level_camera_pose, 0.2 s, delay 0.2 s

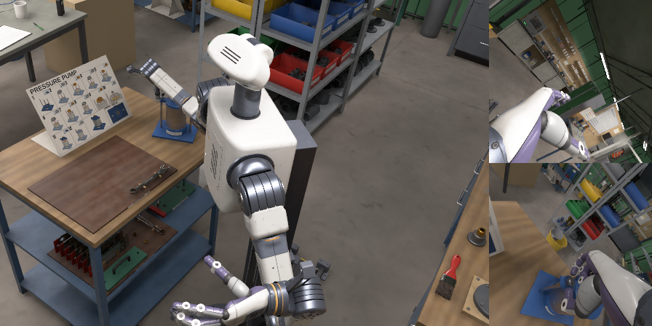R -240 1150 1796, 8 100 -2, 29 -1 96, 14, tips 15 26 107, 18 66 108, 7 44 65, -10 42 58, -22 41 52. L -12 731 529, -90 -15 40, 41 -3 91, 96, tips 15 12 123, 21 -106 124, 4 -106 125, -13 -107 122, -28 -104 102. Base. Camera 1324, 7 63 77, 99 -11 0
R440788699508600498529499596014t500500500i500500500m500500500r500500500l500500500 L497683382410485540541497591096t500500500i500500500m500500500r500500500l500500500 B500500500

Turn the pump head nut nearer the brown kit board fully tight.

R440787699509600499523499597013t502501500i500501500m500499508r500499506l501498505
